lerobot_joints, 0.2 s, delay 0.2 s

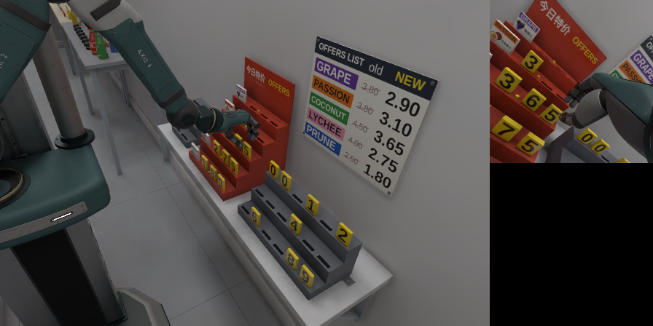R joints -89 33 120 -35 0, 50 598 190, 0 42 -91, 1 91 42, 21, tips 16 29 124, 24 65 125, 7 65 126. Torso joints 665. Base. Camera 713 173 688, -68 43 -60, 52 85 2
{"j1.pos": -89.5, "j2.pos": 33.0, "j3.pos": 120.4, "j4.pos": -35.3, "j5.pos": 0.0, "grip.pos": 22, "thumb_x.pos": 15.6, "thumb_y.pos": 28.5, "thumb_z.pos": 124.3, "index_x.pos": 24.0, "index_y.pos": 64.8, "index_z.pos": 125.4, "middle_x.pos": 6.8, "middle_y.pos": 64.5, "middle_z.pos": 125.6, "t1.pos": 664.8, "forward.pos": 0.0, "left.pos": 0.0, "turn_left.pos": 0.0}

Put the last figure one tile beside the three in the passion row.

{"j1.pos": -89.5, "j2.pos": 33.0, "j3.pos": 120.4, "j4.pos": -35.3, "j5.pos": 0.0, "grip.pos": 22, "thumb_x.pos": 15.6, "thumb_y.pos": 28.7, "thumb_z.pos": 124.3, "index_x.pos": 23.5, "index_y.pos": 64.8, "index_z.pos": 125.4, "middle_x.pos": 6.7, "middle_y.pos": 65.1, "middle_z.pos": 125.5, "t1.pos": 664.8, "forward.pos": 104.2, "left.pos": 0.0, "turn_left.pos": 0.0}
